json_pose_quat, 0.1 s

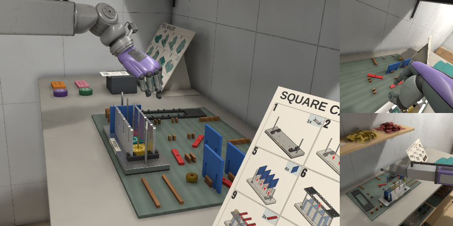R 774 137 959, 28 13 -95, 44 -90 1, 6, tips 15 30 122, 16 65 123, 6 36 86, -9 31 78, -18 32 70. Base. Camera 373 -748 1229, 43 84 -32, 90 -44 4
{"arm": {"position": [0.774, 0.137, 0.959], "rotation": [0.032, -0.962, -0.225, -0.153], "gripper": 0.006, "thumb": [0.015, 0.030, 0.122], "index": [0.016, 0.065, 0.123], "middle": [0.006, 0.036, 0.086], "ring": [-0.009, 0.031, 0.078], "little": [-0.018, 0.032, 0.070]}, "base": [0.000, 0.000, 0.000]}

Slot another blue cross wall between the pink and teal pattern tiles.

{"arm": {"position": [0.793, 0.112, 0.954], "rotation": [0.042, -0.939, -0.305, -0.153], "index": [0.016, 0.064, 0.123], "ring": [-0.008, 0.031, 0.078], "little": [-0.018, 0.032, 0.071]}}
